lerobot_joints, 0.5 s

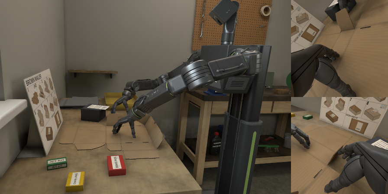R joints 37 43 -48 90 66 -43 28, 571 -151 858, -6 51 -86, 98 17 3, 75, tips 12 -4 105, 22 83 105, 3 83 105, -11 83 102, -23 81 89. L joints 83 24 -119 84 46 -26 57, 571 31 813, 4 -3 -100, -79 61 -5, 81, tips 12 11 103, 18 -89 104, 3 -90 105, -11 -90 102, -24 -88 86. Torso joints 733. Base. Camera 717 1016 1221, -23 -95 -21, -97 22 5
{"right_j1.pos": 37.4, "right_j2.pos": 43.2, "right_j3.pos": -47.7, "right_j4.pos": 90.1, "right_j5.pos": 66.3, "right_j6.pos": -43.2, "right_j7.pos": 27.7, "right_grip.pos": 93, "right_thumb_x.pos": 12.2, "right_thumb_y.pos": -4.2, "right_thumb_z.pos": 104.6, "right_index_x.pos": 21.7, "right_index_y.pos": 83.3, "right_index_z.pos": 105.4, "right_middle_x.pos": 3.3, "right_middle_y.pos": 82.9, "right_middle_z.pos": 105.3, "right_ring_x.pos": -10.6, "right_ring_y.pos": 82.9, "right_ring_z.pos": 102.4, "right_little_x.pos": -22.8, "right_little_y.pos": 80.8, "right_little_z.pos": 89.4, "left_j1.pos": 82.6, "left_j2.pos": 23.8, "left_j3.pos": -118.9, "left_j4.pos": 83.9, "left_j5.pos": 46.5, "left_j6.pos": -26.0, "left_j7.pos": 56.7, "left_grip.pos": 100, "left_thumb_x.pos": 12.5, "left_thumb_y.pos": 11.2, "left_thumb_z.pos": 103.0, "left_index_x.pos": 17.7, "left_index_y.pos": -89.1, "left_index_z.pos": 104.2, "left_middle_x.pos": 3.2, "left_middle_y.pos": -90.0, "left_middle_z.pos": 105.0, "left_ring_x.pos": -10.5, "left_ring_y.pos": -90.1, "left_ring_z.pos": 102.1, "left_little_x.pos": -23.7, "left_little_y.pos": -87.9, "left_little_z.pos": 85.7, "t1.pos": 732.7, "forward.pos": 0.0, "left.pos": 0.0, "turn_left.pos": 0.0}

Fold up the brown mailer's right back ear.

{"right_j1.pos": 49.1, "right_j2.pos": 27.7, "right_j3.pos": -60.7, "right_j4.pos": 86.6, "right_j5.pos": 36.8, "right_j6.pos": -64.6, "right_j7.pos": 44.3, "right_grip.pos": 93, "right_thumb_x.pos": 12.3, "right_thumb_y.pos": -4.2, "right_thumb_z.pos": 104.6, "right_index_x.pos": 19.4, "right_index_y.pos": 83.3, "right_index_z.pos": 105.4, "right_middle_x.pos": 3.4, "right_middle_y.pos": 82.4, "right_middle_z.pos": 105.3, "right_ring_x.pos": -10.6, "right_ring_y.pos": 83.1, "right_ring_z.pos": 102.4, "right_little_x.pos": -23.3, "right_little_y.pos": 82.9, "right_little_z.pos": 88.8, "left_j1.pos": 79.9, "left_j2.pos": 24.3, "left_j3.pos": -117.0, "left_j4.pos": 83.2, "left_j5.pos": 41.5, "left_j6.pos": -25.5, "left_j7.pos": 58.9, "left_grip.pos": 91, "left_thumb_x.pos": 19.7, "left_thumb_y.pos": -4.5, "left_thumb_z.pos": 106.8, "left_index_x.pos": 17.7, "left_index_y.pos": -89.1, "left_index_z.pos": 104.2, "left_middle_x.pos": 3.1, "left_middle_y.pos": -90.0, "left_middle_z.pos": 105.0, "left_ring_x.pos": -10.5, "left_ring_y.pos": -90.1, "left_ring_z.pos": 102.1, "left_little_x.pos": -23.7, "left_little_y.pos": -87.9, "left_little_z.pos": 85.7, "t1.pos": 732.3, "forward.pos": 0.0, "left.pos": 0.0, "turn_left.pos": 0.0}
